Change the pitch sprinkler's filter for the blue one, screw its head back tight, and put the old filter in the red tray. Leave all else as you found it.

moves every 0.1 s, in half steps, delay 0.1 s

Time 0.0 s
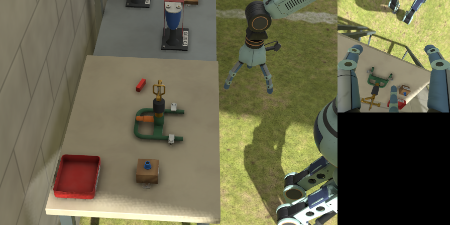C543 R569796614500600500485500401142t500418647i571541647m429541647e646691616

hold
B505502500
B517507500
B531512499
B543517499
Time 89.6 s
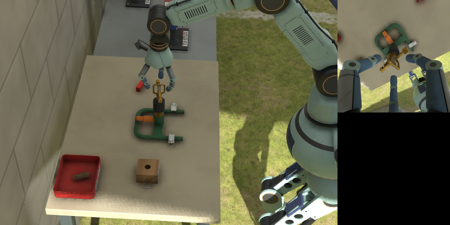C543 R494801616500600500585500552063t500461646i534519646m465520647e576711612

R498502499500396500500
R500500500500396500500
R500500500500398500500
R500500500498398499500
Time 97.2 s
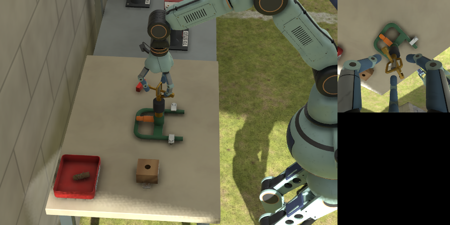C543 R494803616499600500597501523064t500460647i534520646m466520646e576712612

R498490499500412500500
R498502499500400500500
R500500500500396500500
R500500500500396500500
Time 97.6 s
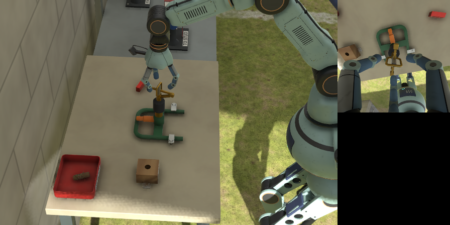C543 R493802616500600500559500581064t500460647i534520646m466520646e576712612

R499500502500396500500
R499500502500396500500
R500500500500396500500
R500500500500398500500
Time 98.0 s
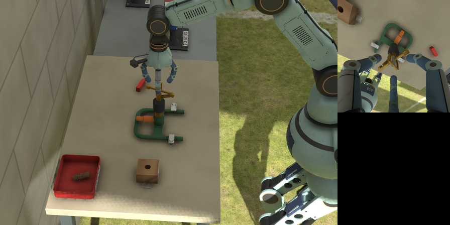C543 R493801616500600500494500600064t500460647i534520646m466520646e576712612

R500500500498398499500
R500500500498396499500
R500500500499396502500
R500500500499396502500
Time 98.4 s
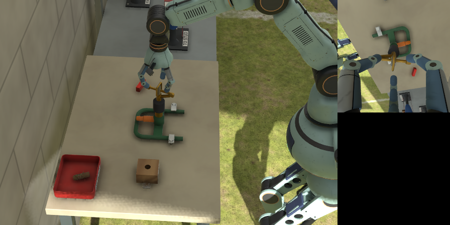C543 R493802616500600500420500560064t500460647i534520646m466520646e576711612

R500500500500396500500
R500502500500396500500
R500500500500396500500
R500500500500396500500
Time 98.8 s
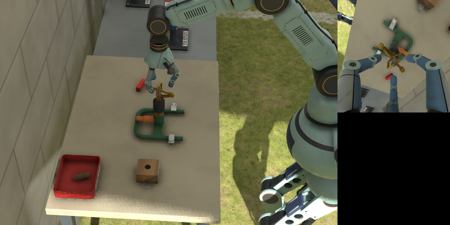C543 R493802616500600500400500496064t500460647i534520646m466520646e576712612

R500500500500396500500
R500500500500398500500
R500500500500398500500
R500500500500396500500
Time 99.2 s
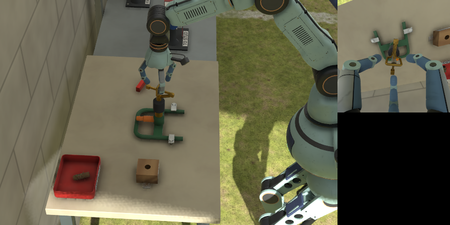C543 R493802616500600500439500421064t500460647i534520646m466520646e576712612

R500500500500396500500
R500500500499398502500
R500500500499398502500
R500500500500396500500
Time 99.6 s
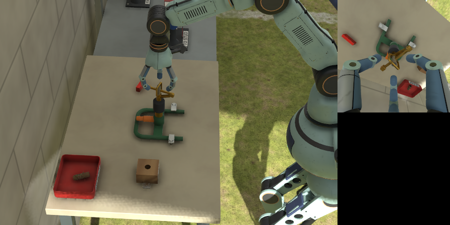C543 R493802616500600500502500400064t500460647i534520646m466520646e576712612

R500504500500400500500
R500524500500424500500
R500546500500452500500
R500572500500476500500t500505499i494496499m506497499
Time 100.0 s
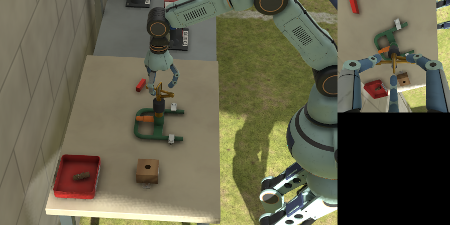C543 R493807616500600500564500423064t500460647i534520646m466520646e574713612

R500584500t500505500i496498500m504498500
R502576501i496498500m504498500
R500556500t500504501i497498501m503498501
R500530500t500504499i494496499m506497499
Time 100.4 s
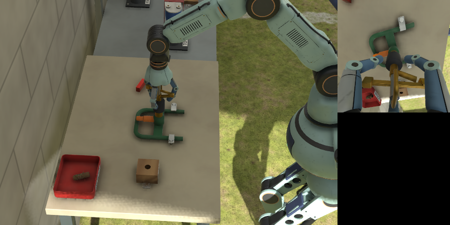C543 R493821616500600500566500425054t500465646i530518646m470517646e570717612

Rt500512496i485491495m515491495
Rt500504499i496497499m504498499
Rt500502502i503502502m497502502
Rt500500501i496498500m503498500
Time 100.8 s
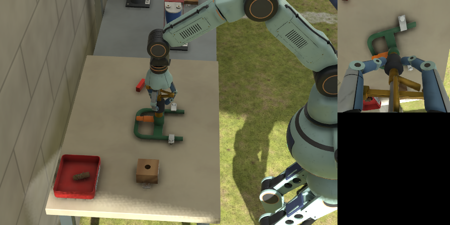C543 R493824616500600500566500425041t500472646i525514646m475514646e569718612

Rt500511496i484491493m516491493
Rt500521490i471484484m528484484
R500500500500506500500t500522490i471483483m529483483
R500498500500546500500i471484483
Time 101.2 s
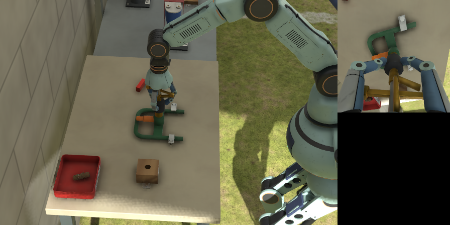C543 R493824616500600500566500425035t500475645i522512645m478513645e569718612

R500498500500588500500m528484484
R500498500500604500500
R500498500500610500500
R500498500501610498500
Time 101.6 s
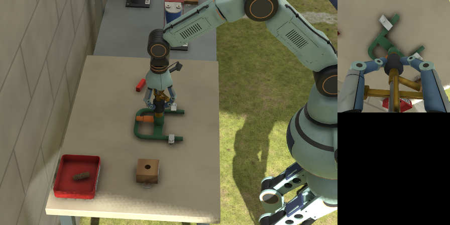C543 R494824616500600500498500400035t500475645i522512645m478513645e569718612

R500498500501610498500
R500498500500610500500
R500498500500610500500
R500498500500610500500
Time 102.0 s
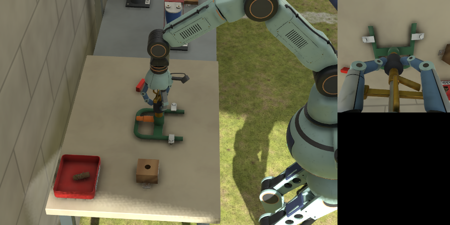C543 R494824616500600500425500434035t500475645i522512645m478513645e569718612

R500498500500612500500
R500498500500610500500
R499498502500610500500
R500498500500610500500
